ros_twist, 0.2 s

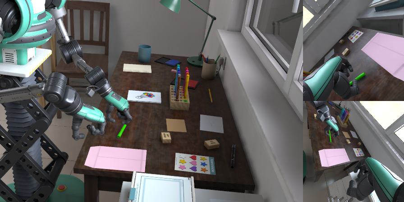R 347 -401 200, 0 0 -100, 76 65 0, 14, tips 18 26 107, 17 67 108, 7 44 74, -10 40 66, -21 39 60. L 393 -56 53, 2 2 -100, -99 17 -2, 14, tips 17 -27 107, 17 -67 108, 7 -43 74, -10 -40 66, -21 -39 59. Base. Camera 543 -1279 780, -2 90 -44, 100 6 8

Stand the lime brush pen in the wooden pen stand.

right_twist: {linear: {x: 0.000, y: 0.000, z: 0.000}, angular: {x: 0.00, y: 0.00, z: 0.00}}
right_gripper: {position: 0.014}
right_thumb: {thumb_x: 0.000, thumb_y: 0.000, thumb_z: 0.000}
right_index: {index_x: 0.000, index_y: 0.000, index_z: 0.000}
right_middle: {middle_x: 0.000, middle_y: 0.000, middle_z: 0.000}
right_ring: {ring_x: 0.000, ring_y: 0.000, ring_z: 0.000}
right_little: {little_x: 0.000, little_y: 0.000, little_z: 0.000}
left_twist: {linear: {x: -0.006, y: -0.008, z: -0.054}, angular: {x: -0.02, y: 0.00, z: -0.04}}
left_gripper: {position: 0.014}
left_thumb: {thumb_x: 0.000, thumb_y: 0.000, thumb_z: 0.000}
left_index: {index_x: 0.000, index_y: 0.000, index_z: 0.000}
left_middle: {middle_x: 0.000, middle_y: 0.000, middle_z: 0.000}
left_ring: {ring_x: 0.000, ring_y: 0.000, ring_z: 0.000}
left_little: {little_x: 0.000, little_y: 0.000, little_z: 0.000}
cmd_vel: {linear: {x: 0.000, y: 0.000}, angular: {z: 0.00}}
